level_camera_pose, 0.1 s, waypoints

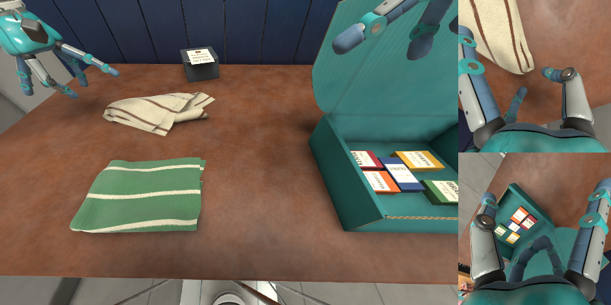R 190 54 145, 1 100 1, 4 -1 100, 93, tips 0 -76 122, 96 0 109, 0 30 123, 16 0 92. L -345 182 328, 12 99 -1, 19 -3 -98, 39, tips 0 24 123, 96 0 108, 0 -28 123, -96 0 109. Base. Head 0 52. Camera 287, 0 79 61, 100 0 0
R548514286501600501504499600093t500500500i500500500m500500500r500500500 L414546332512599499519497402039t500500500i500500500m500500500r500500500 B500500500 E500500

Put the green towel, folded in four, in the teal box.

R547514286501600501503499600092t500500501i501500499m500499500 L415542331513599499520496402034t500498499m500505499 E499500
